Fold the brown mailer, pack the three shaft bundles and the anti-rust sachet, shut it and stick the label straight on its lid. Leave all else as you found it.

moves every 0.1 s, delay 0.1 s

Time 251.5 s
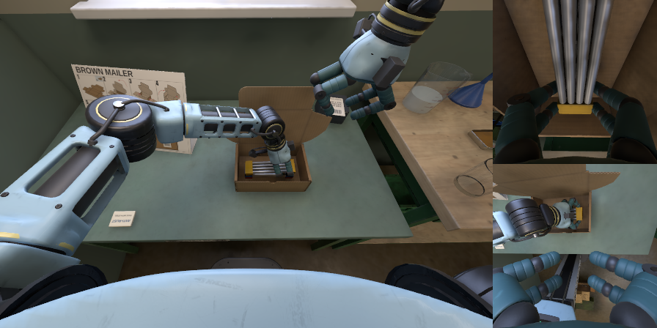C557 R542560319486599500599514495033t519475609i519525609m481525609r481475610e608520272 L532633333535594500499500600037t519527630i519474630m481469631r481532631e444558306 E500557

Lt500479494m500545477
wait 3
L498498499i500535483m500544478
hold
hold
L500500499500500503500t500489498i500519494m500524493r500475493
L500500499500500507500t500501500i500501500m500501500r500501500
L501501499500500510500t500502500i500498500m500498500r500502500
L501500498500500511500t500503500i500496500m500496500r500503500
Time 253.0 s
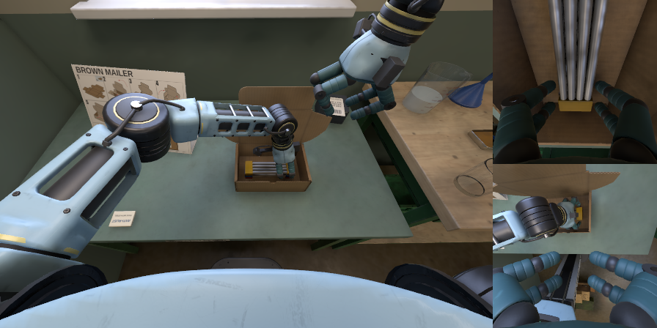C557 R542560319486599500599514495033t519475609i519525609m481525609r481475610e608520272 L532634334519598499499501600065t519541631i519460631m481458631r481543631e456557304 E500557

L500493499501500508500t500500501m500501500
L500483499
L499472499500500502500
L499463499500500502500
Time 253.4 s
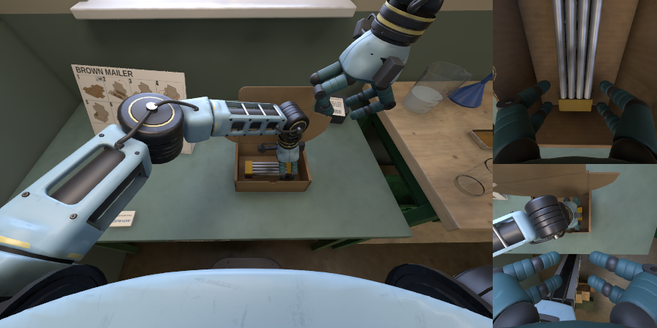C557 R542560319486599500599514495033t519475609i519525609m481525609r481475610e608520272 L532631334511599500499500600069t519543631i519457631m481458631r481543631e459554303 E500557

L499457499500500503500
L500455499500500503500
L500467498
L499481498
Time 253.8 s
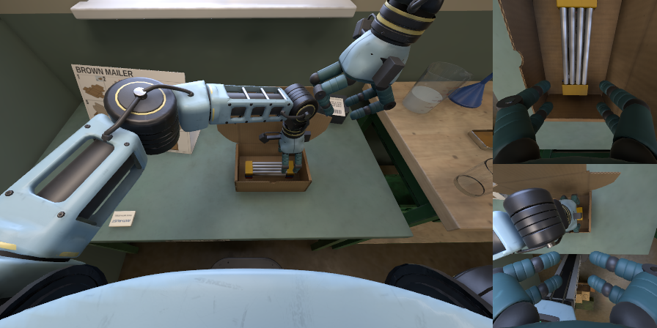C557 R542560319486599500599514495033t519475609i519525609m481525609r481475610e608520272 L532618334508600500499500600069t519542631i519457631m481458631r481542631e459547303 E500557

hold
hold
hold
hold
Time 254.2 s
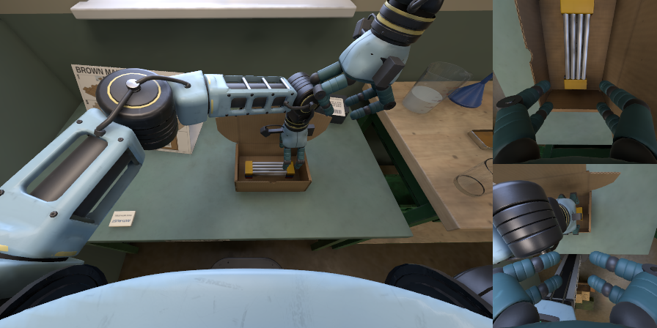C557 R542560319486599500599514495033t519475609i519525609m481525609r481475610e608520272 L532615333507600500499500600069t519542631i519457631m481458631r481542631e459546303 E500557

L478500492500500501500
L456501485e456487509
L437501479e437482509
L429502476500500501500
L428502475
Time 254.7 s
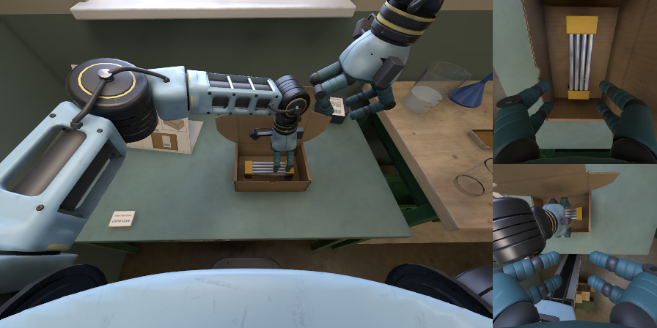C557 R542560319486599500599514495033t519475609i519525609m481525609r481475610e608520272 L517615329507600501499499600069t519542631i519457631m481458631r481542631e442541306 E500557

L429502475499500502500
L429502475
L429502475
L428502475499500502500
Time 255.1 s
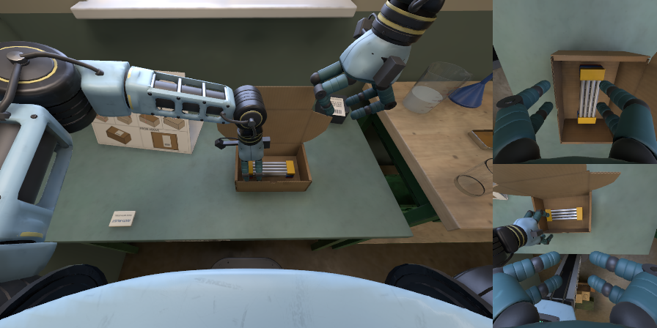C557 R542560319486599500599514495033t519475609i519525609m481525609r481475610e608520272 L497616322506600501499499600069t519542631i519457631m481458631r481542631e420538303 E500557

L429503475
L429503475499500502500e440496467
L429503475499499502500
L429503475
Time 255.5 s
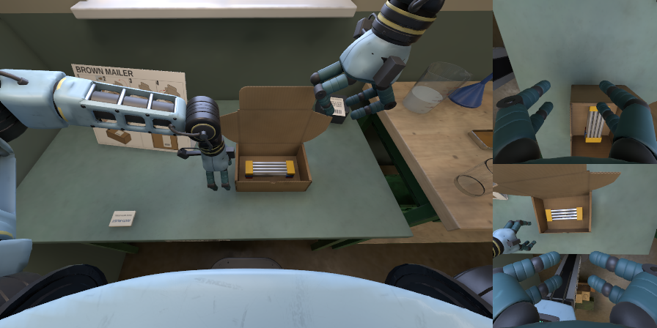C557 R542560319486599500599514495033t519475609i519525609m481525609r481475610e609520272 L474617315505600501499499600069t519542631i519457631m481458631r481542631e400537293 E500557

L429503475499500502500
L430502475499500503500
L430502475
L430503475
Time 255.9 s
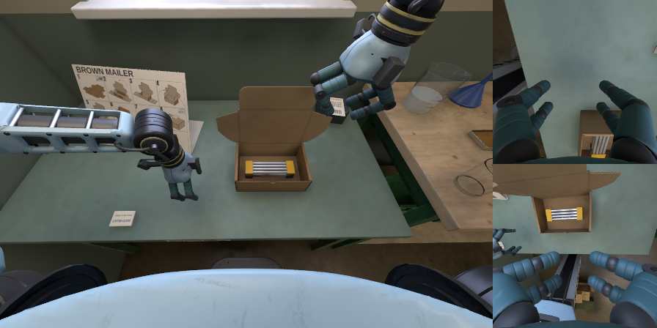C557 R542560319486599500599514495033t519475609i519525609m481525609r481475610e609520272 L452618307504600501499499600069t519542631i519457631m481458631r481542631e381540274 E500557

L430503475
L431503474499500502500
L430503474
L430503474499499503500
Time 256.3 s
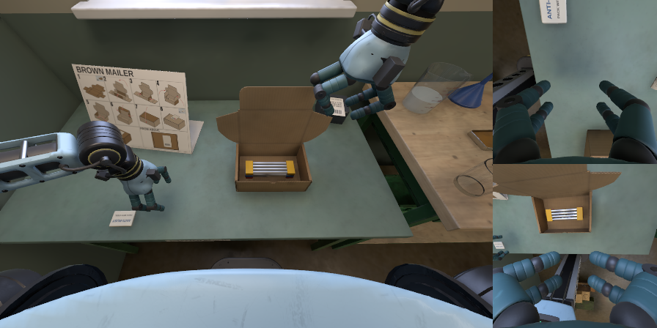C557 R542560319486599500599514495033t519475609i519525609m481525609r481475610e609520272 L430619300503600500499500600069t519542631i519457631m481458631r481542631e371551246 E500557

L429503474e504524422
L429503475e510518428
L433503475499500503500e514514441
L451502481
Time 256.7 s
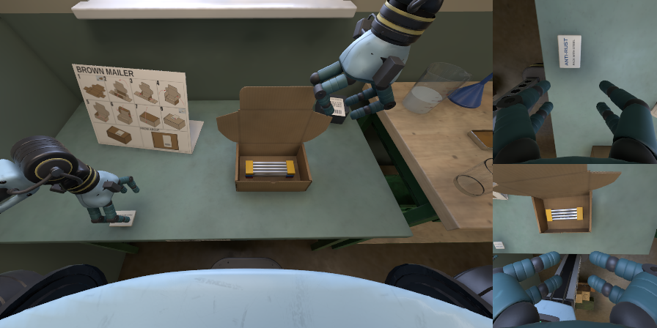C557 R542560319486599500599514495033t519475609i519525609m481525609r481475610e609520272 L407620293503600500498500600069t519542631i519457631m481458631r481542631e373559221 E500557

L472501489
hold
hold
hold
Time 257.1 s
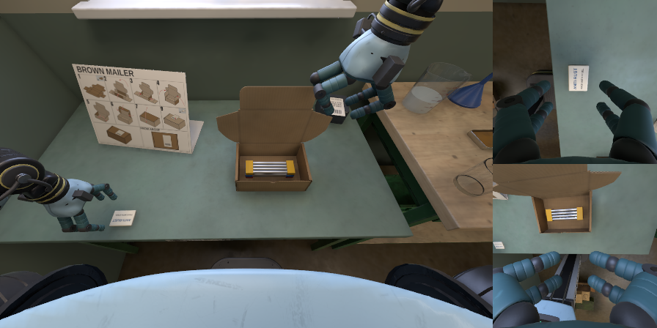C557 R542560319486599500599514495033t519475609i519525609m481525609r481475610e609520273 L398620289501600500498500600069t519542631i519457631m481458631r481542631e375560216 E500557

hold
hold
hold
L501500499
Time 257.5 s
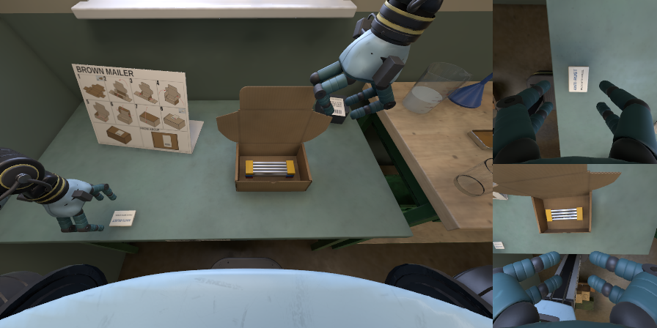C557 R542560319486599500599514495033t519475609i519525609m481525609r481475610e609520272 L398620289500600500498500600069t519542631i519457631m481458631r481542631e375560216 E500557

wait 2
L503514501
L504529503
L505540504
L504543504
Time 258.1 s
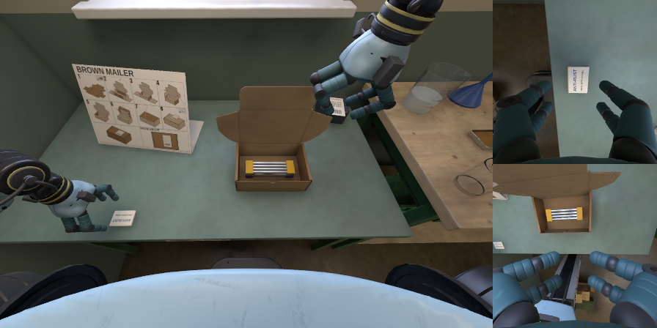C557 R542560319486599500599514495033t519475609i519525609m481525609r481475610e609520272 L398626290500600499498501600069t519542631i519457631m481458631r481542631e374559220 E500557

L503539502e494490519
L502534500e495490519
L501527499e496491516
L501521499
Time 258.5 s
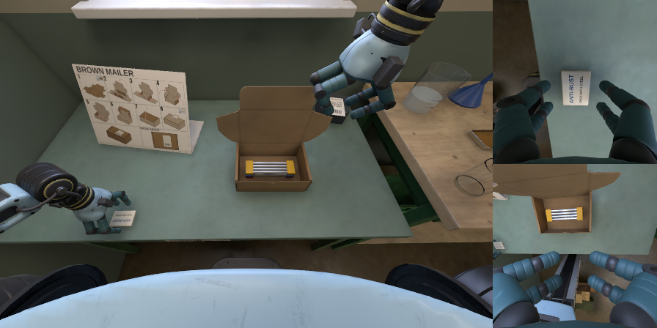C557 R542560319486599500599514495033t519475609i519525609m481525609r481475610e609520272 L399638291500600499498501600069t519542631i519457631m481458631r481542631e372556226 E500557

L501513499
hold
hold
hold
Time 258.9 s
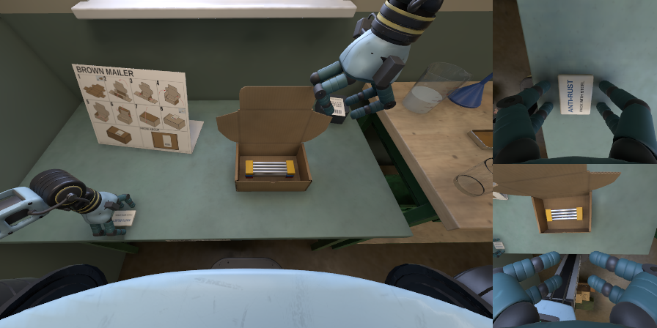C557 R542560319486599500599514495033t519475609i519525609m481525609r481475610e608520273 L399642291500600500498500600069t519542631i519457631m481458631r481543631e371555227 E500557

hold
Lt500495500i500505500m500505500r500495500
hold
Li500505500r500495500
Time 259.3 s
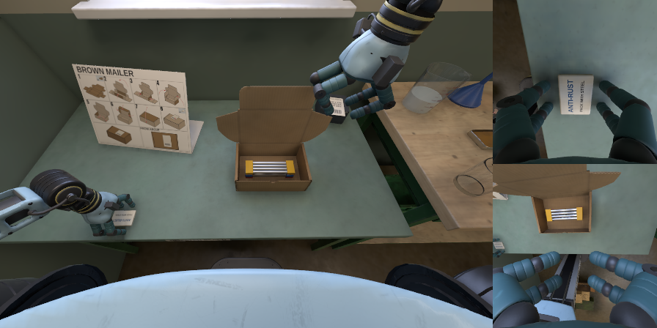C557 R542560320486599500599514495033t519475609i519525609m481525609r481475610e608520273 L399642291500600500498500600066t519541631i519459631m481459631r481541631e371555227 E500557

Lt500495500i500505500m500506500r500495500
Lt500495500i500505500r500495500
Lt500495500i500505500m500505500r500495500
Lt500495500i500505500m500505500r500495500
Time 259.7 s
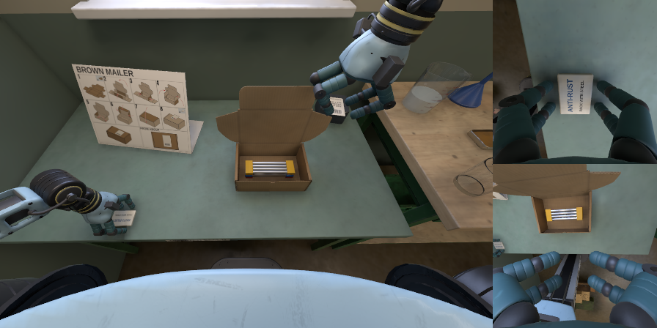C557 R542560319486599500599514495033t519475609i519525609m481525609r481475610e608520273 L399642291500600500498500600056t519536631i519464631m481464631r481536631e371555227 E500557

Lt500495500i500505500m500505500r500495500
Lt500495500i500505500m500505500r500495500
Lt499500500i500500501m500505500r500500501
Lt500501500i500499500m500505500r500501500
Lm500505500
Lm500505500
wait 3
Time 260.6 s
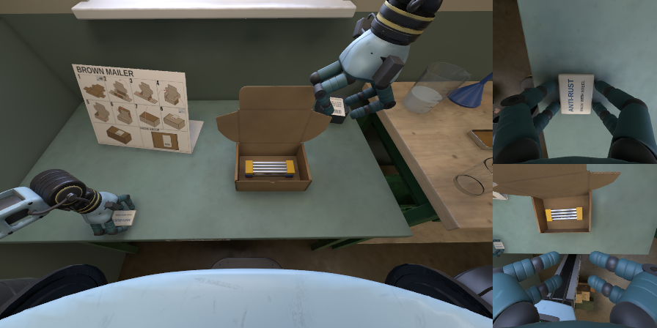C557 R542560320486599500599514495033t519475609i519525609m481525609r481475610e608520273 L399642291500600500498500600056t519536631i519465631m481469631r481536631e371555228 E500557

Lm500505500
hold
Lt500498500i500504500m500503500r500496500
Lt500493499i500510499m500508498r500490499
Lt500489499i500515498m500514497r500484498
Lt500490499i500514498m500515497r500484498
Li500511498
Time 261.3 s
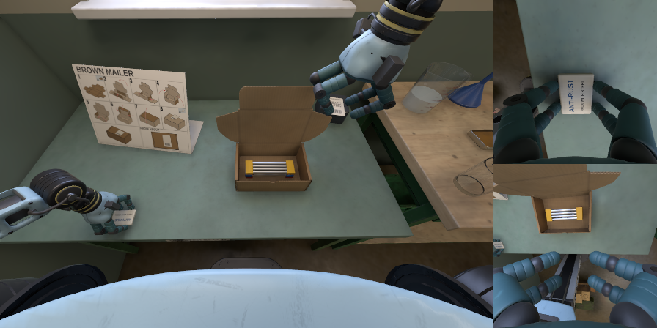C557 R542560319486599500599514495033t519475609i519525609m481525609r481475610e608520272 L399642291500600500498500600044t519532630i519471630m481472630r481533631e371555227 E500557

hold
hold
hold
hold
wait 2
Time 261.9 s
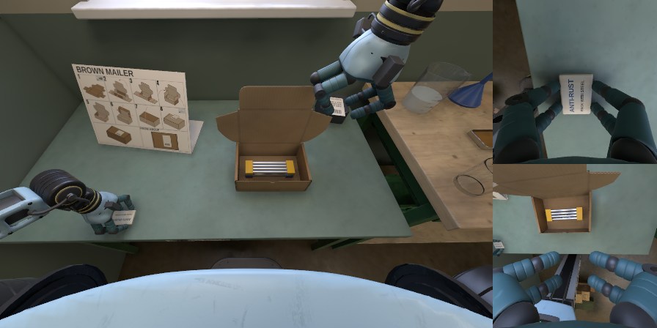C557 R542560319486599500599514495033t519475609i519525609m481525609r481475610e608520272 L399642291500600500498500600043t519531630i519472630m481473630r481532631e371555227 E500557

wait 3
L500499498
L500493499
L500483499
L500471499
L500462499
L501457499
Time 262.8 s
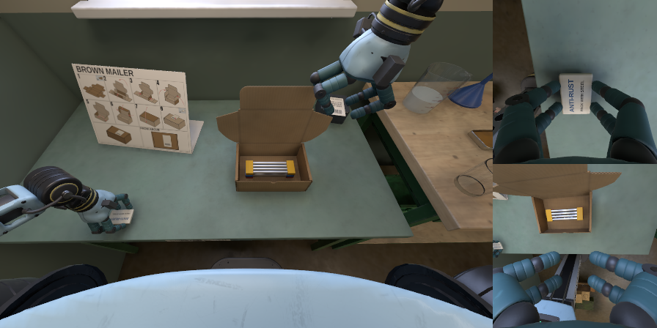C557 R542560319486599500599514495033t519475609i519525609m481525609r481475610e609520272 L399636291500600500498500600042t519531630i519472630m481473630r481531631e372555224 E500557

L500462499
L500476499
hold
hold
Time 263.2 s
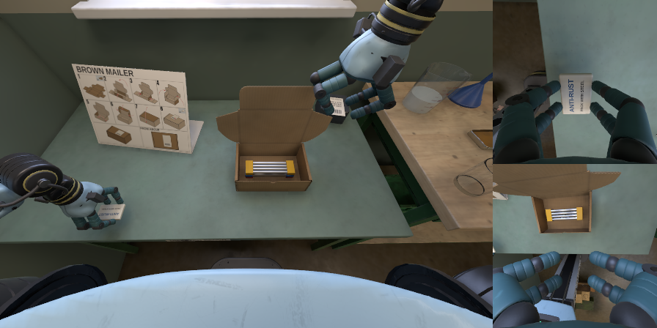C557 R542560319486599500599514495033t519475609i519525609m481525609r481475610e609520272 L399626291500600500498500600042t519531630i519472630m481473630r481531631e373555221 E500557

hold
hold
R501497498 L501496499
R501491499e500492500 L501490499e500494500
R501483499e500484500 L501482499e500486500
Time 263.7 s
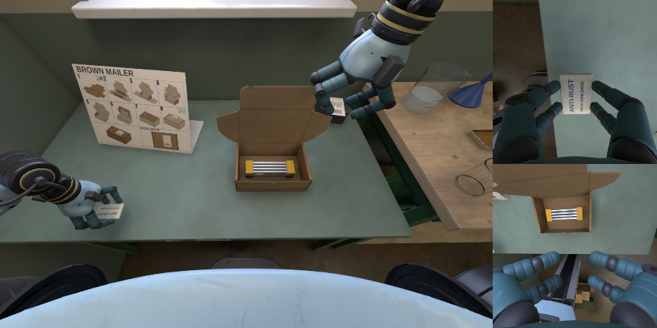C557 R542560319486599500599514495033t519475609i519525609m481525609r481475610e609519272 L399625291500600500498500600042t519531630i519472630m481473630r481531631e373555221 E500557

R501478499e500477501 L500478499e500479500
R501480499e500479501 L500480499e500479501
R501487499e500486501 L500487499e500485501
hold
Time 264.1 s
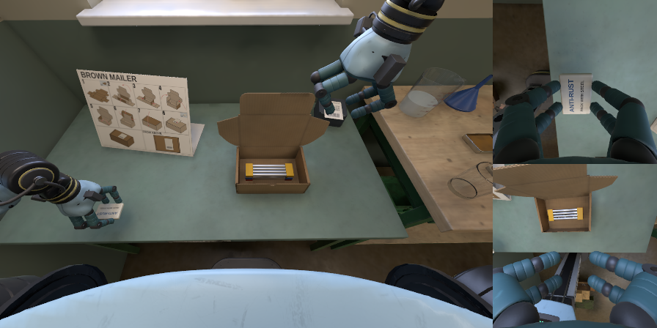C557 R542560319486599500599514495033t519475609i519525609m481525609r481475610e609519272 L399625291500600500498500600042t519531630i519472630m481473630r481531631e373555221 E500557

hold
hold
R500499498
hold
hold
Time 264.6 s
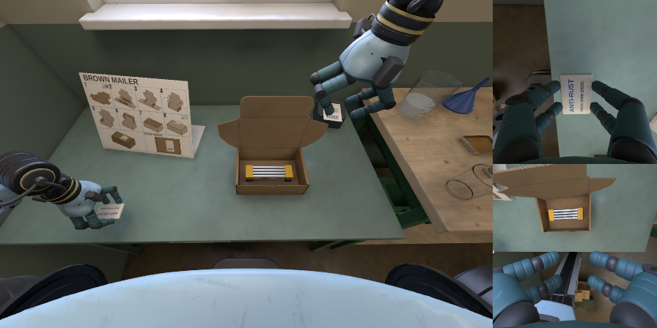C557 R542560319486599500599514495033t519475609i519525609m481525609r481475610e609520272 L399625291500600500498500600042t519531630i519472630m481473630r481531631e373555221 E500557

B503497500
B510487501
B521474502
L505498502500500501500 B529464503
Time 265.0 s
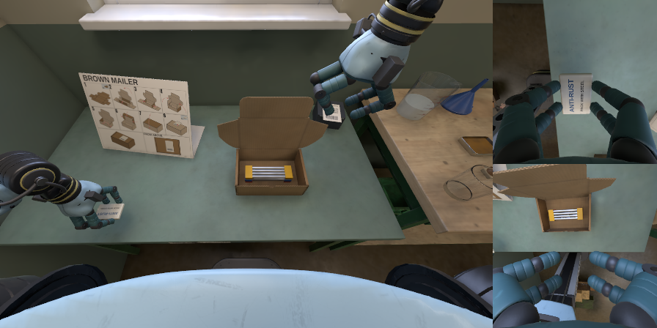C557 R543559320487599501599513495033t519475609i519525609m481525609r481475610e613520275 L400626292501600500498500600042t519531630i519472630m481473630r481531631e377555224 E500557

B533460503
B531462503
B525469502
B515482501
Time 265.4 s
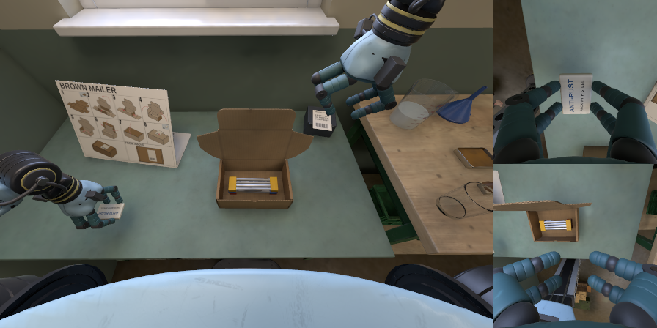C558 R542561319485599500599515495033t519475609i519525609m481525609r481475610e608520272 L399625291499600499498501600042t519531630i519472630m481473630r481531631e373555220 E500557

hold
hold
hold
hold
